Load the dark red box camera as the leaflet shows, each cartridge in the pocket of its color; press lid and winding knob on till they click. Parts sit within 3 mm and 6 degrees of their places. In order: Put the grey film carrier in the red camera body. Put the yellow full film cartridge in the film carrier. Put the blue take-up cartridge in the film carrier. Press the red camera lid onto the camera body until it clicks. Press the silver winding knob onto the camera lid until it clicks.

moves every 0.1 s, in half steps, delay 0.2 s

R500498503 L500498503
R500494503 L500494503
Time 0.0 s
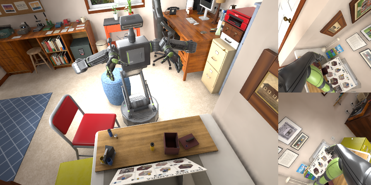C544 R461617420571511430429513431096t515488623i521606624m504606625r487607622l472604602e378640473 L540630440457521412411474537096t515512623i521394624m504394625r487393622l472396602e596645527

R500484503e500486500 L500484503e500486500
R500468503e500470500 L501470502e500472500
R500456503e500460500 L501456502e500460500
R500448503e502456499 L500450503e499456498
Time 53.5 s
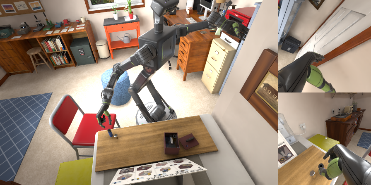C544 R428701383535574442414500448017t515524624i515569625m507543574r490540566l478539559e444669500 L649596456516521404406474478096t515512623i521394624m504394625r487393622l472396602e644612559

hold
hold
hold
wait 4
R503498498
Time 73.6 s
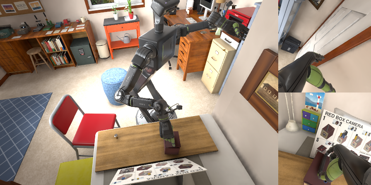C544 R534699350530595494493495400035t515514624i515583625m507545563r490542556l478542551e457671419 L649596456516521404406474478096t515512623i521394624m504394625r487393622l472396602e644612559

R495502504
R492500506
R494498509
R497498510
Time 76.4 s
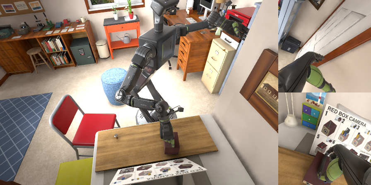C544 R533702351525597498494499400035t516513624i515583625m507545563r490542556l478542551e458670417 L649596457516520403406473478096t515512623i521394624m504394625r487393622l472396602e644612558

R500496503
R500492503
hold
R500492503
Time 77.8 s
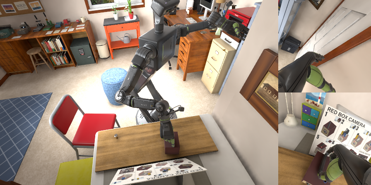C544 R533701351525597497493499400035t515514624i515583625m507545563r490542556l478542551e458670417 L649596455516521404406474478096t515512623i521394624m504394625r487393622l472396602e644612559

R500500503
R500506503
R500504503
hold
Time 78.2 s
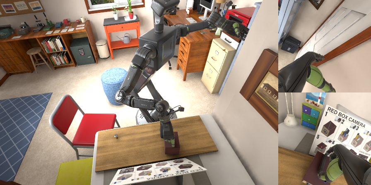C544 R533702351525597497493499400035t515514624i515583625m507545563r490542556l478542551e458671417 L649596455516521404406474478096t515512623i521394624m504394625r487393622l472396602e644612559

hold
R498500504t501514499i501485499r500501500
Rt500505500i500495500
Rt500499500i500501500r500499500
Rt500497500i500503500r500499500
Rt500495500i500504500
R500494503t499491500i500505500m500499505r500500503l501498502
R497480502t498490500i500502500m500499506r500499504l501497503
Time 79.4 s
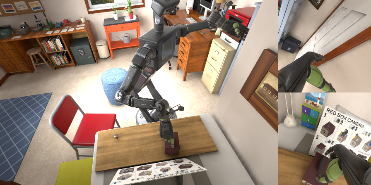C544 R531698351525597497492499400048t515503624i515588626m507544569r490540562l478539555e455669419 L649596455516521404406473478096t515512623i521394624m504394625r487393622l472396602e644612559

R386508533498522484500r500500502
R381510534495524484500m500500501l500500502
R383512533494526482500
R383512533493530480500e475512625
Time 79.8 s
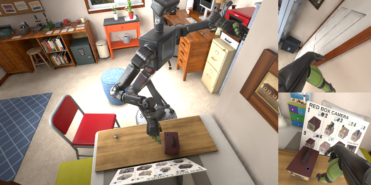C544 R509699358534594492479500402046t515505624i515588625m507544574r490540565l479539558e443674442 L649596456516521404406474478096t515512623i521394624m504394625r487393622l472396602e644612559

R383512533492530479500e482504622
R384512535492530479500e495500615
R383512536491530481500e503496606
R384512535490530483500e508490596
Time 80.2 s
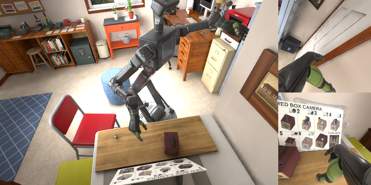C544 R483702364546586479458500409046t515505624i515588625m507544574r490540566l479539559e439675469 L649596456516521404406473478096t515512623i521394624m504394625r487393622l472396602e644612558

R385514532488528484500
R385516532489524485500
R390516533491522487500
R407516528493518490500
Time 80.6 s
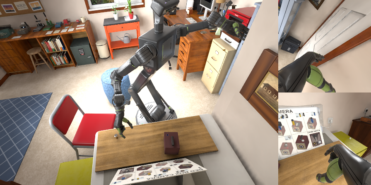C544 R457705371550578462439500420046t515505624i515588625m507544574r490540566l479539559e440671487 L649596456516521404406474478096t515512623i521394624m504394625r487393622l472396602e644612559

R430516519494512495500
R460514509
R485512506
R497508502
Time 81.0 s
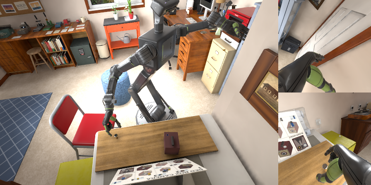C544 R439708376550572452431500428046t515505624i515588625m507544574r490540566l479539559e439667493 L649596456516521404406474478096t515512623i521394624m504394625r487393622l472396602e644612559

hold
R502500499
hold
hold
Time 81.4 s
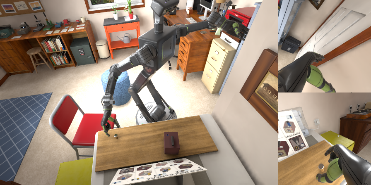C544 R438710377550572452431500428046t515505624i515588625m507544574r490540566l479539559e439667493 L649596456516521404406474478096t515512623i521394624m504394625r487393622l472396602e644612559

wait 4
R502498499
hold
R502500499
hold
hold
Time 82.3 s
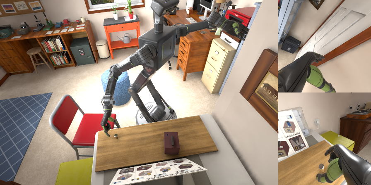C544 R438710376550572452431500428046t515505624i515588625m507544574r490540566l479539559e439667493 L649596456516521404406474478096t515512623i521394624m504394625r487393622l472396602e644612559

R505512496t500506500i500495500
R508528494t500512500i500489500
R510532493t500511500i500489500
R510530493t500510500i500489500
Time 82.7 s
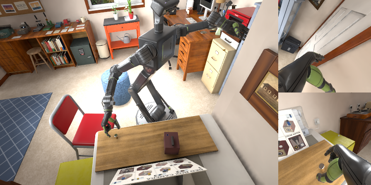C544 R438713376550572452431500428037t515511624i515583626m507544574r490540566l479539559e440669492 L649596456516521404406474478096t515512623i521394624m504394625r487393622l472396602e644612559

R508522494t500501500i500497500
R506516495t501507499i501491499m500500498r500500498l500501499
R503508498t500503500i500498500m499500500r500500501l501500500
R502504499i500496500r500500501
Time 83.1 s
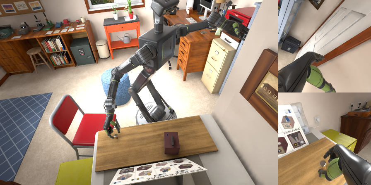C544 R440719374550572452431500428024t515519624i515573625m507544574r490540565l478539559e441672490 L649596456516521404406474478096t515512623i521394624m504394625r487393622l472396602e644612559

Ri500502500m500500501r500500501l500500501
hold
hold
Rt500505500i499496500
hold
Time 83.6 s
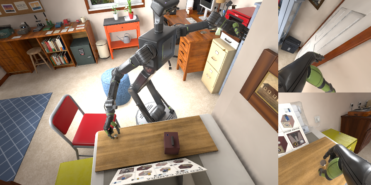C544 R440720374550572452431500428021t515521624i515572625m506544574r490540566l478539560e442672490 L649596456516521404406474478096t515512623i521394624m504394625r487393622l472396602e644612559

Rt500505500i500496500
Rt500505500i500495500
Rt500504500i500495500
Rt500504500i500495500
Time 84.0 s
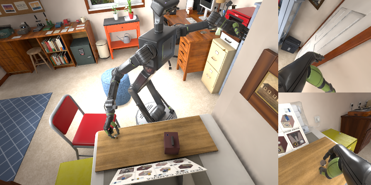C544 R440720374550572452431500428013t515527624i515567625m506544574r490540566l478539560e442672490 L649596456516521404406474478096t515512623i521394624m504394625r487393622l472396602e644612559

Rt500501500i500499500
Rt500506498i501493498m500500499r500500499l501500499
Rt501512496i502488496m500500497r500500497l501500497
Rt502516495i503485495
R501492502m500500497r500500497l501500497
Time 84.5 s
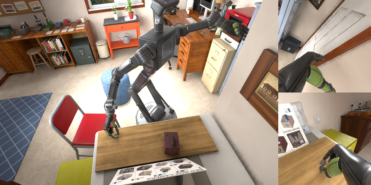C544 R440720374550572452431500428009t515529624i515564625m506544573r490540566l479539559e442672490 L649596456516521404406474478096t515512623i521394624m504394625r487393622l472396602e644612559

R501480502i502485496m500500497r500500497
R504458499500498500500m500500497l500500498
R510436497500494500500m500500497r500500497l500500498
R534430495500488500500
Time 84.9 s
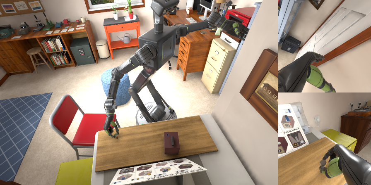C544 R440717374550572452431500428008t515530624i516564625m507544569r490540562l479539556e441671490 L649596456516521404406474478096t515512623i521394624m504394625r487393622l472396602e644612559

R572440490500478500500m500500497r500501497l500501498
R600456484500468500500
R612470480500462500500m500500497r500501498l500501498e499518461
R616478480502458499500e511534450
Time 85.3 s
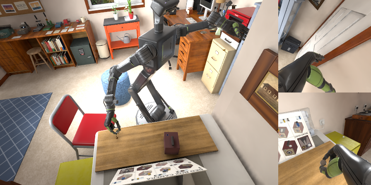C544 R451704372555572459440500420008t515530624i515563626m507544566r490541559l479540553e436667488 L649596456516521404406474478096t515512623i521394624m504394625r487393622l472396602e644612559

R616478480499454498500e497516438
R616478480500452500500m500501499r500501499l500501499
R616478483500452500500
R616478483500454500500
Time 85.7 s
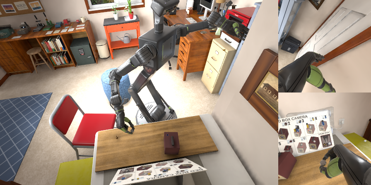C544 R477699368566572479470500405008t515530624i515563626m507544564r490541557l478541552e436671474 L649596456516521404406473478096t515512623i521394624m504394625r487393622l472396602e644612558

R615478481500456500500i502485495r499501499
R617478481499460498500
R619480483499464498500
R605486485500470500500
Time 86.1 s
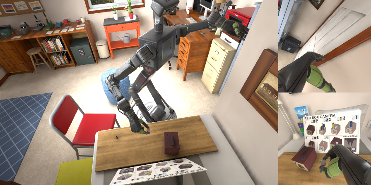C544 R503694365569573502504499400009t515530624i515563625m507545563r490542556l478542551e435669453 L649596456516521404406474478096t515512623i521394624m504394625r487393622l472396602e644612558

R585492488500480500500
R557500493500490500500
R526506498500496500500
R507506503
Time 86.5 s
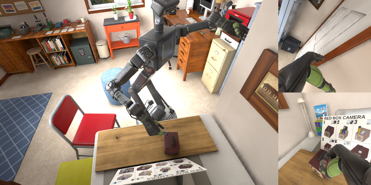C544 R525692362567572516524500403009t515530624i515563625m507545563r490542556l478542551e440668437 L649596455516521404406473478096t515512623i521394624m504394625r487393622l472396602e644612558

R501502502
R500502503
R500500503
hold
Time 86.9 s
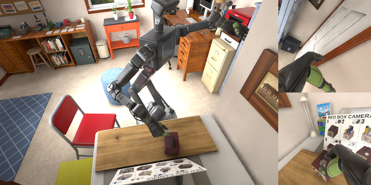C544 R527694361567572517525500403009t515530624i515563625m507545563r490542556l478542551e441669436 L649596456516521404406474478096t515512623i521394624m504394625r487393622l472396602e644612558

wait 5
R498496504
hold
hold
hold
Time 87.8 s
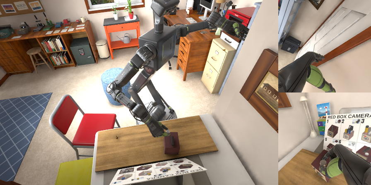C544 R527694361567573517524500403009t515530624i515563625m507545563r490542556l478542551e441669437 L649596455516521404406473478096t515512623i521394624m504394625r487393622l472396602e644612558

R500500503
R501504502
R501506502
R501506502
R500506503
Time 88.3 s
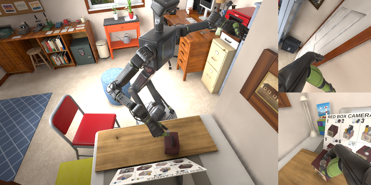C544 R527695361567572517524500403009t515530624i515563625m507545563r490542556l478542551e441669437 L649596455516521404406474478096t515512623i521394624m504394625r487393622l472396602e644612558

R500506503
R500508503
R500510503
R500510503
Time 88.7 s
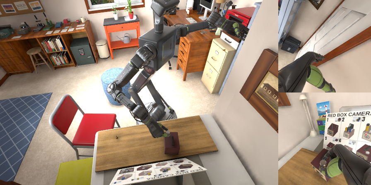C544 R527697361567573517524500403009t515530624i515563625m507545563r490542556l478542551e441670437 L649596455516521404406474478096t515512623i521394624m504394625r487393622l472396602e644612558

R500508503
R500504503
hold
hold
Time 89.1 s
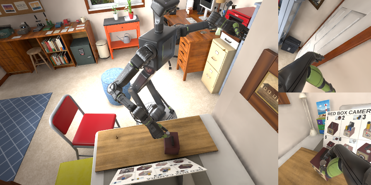C544 R527700361567573517524500403009t515530624i515563625m507545563r490542556l478542551e442671438 L649596455516521404406474478096t515512623i521394624m504394625r487393622l472396602e644612558

R500502503t503518494i503482493
R500506503t504527489i505473488
R500506503t504529488i505472487e498498501
R500506503t503530488i505471487e498498501
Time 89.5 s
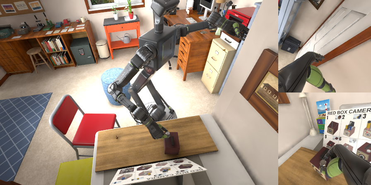C544 R527701361567573517524500403008t516530624i515563625m507545563r490542556l478542551e442671438 L649596455516521404406474478096t515512623i521394624m504394625r487393622l472396602e644612558

R500510503e501502502
R501516502e502506503
R500522503e504506505
R501530504e504508505
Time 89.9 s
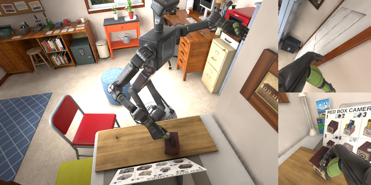C544 R527702361567572516524499403008t516531624i517563625m507545563r490542556l478542551e442671438 L649596456516521404406474478096t515512623i521394624m504394625r487393622l472396602e644612558

R502534503501500502500
R502538503
R502538503
R502540503
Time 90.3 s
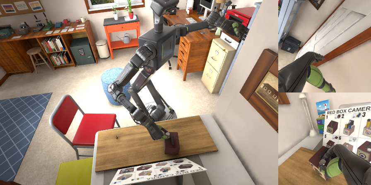C544 R526703361569571515524497403008t519531624i518563625m507545563r490542556l478542551e442671438 L649596457516520403406474479096t515512623i521394624m504394625r487393622l472396602e644612558

hold
R504538505
R504528505
R504516505
